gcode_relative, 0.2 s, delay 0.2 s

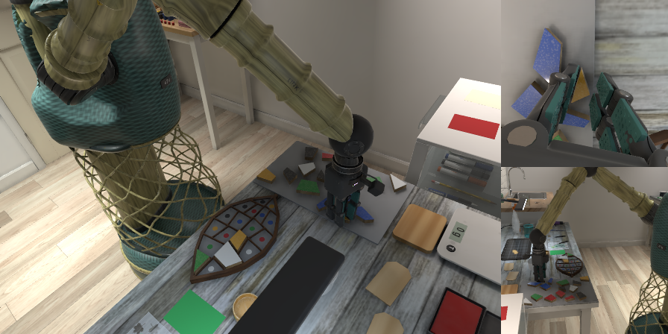R 823 -256 37, 0 0 -100, -59 -81 0, 27. Camera 868 -811 668, -34 68 -65, 93 36 -10

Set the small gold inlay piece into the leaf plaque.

G91 G1 X0.4 Y0.6 Z-0.5
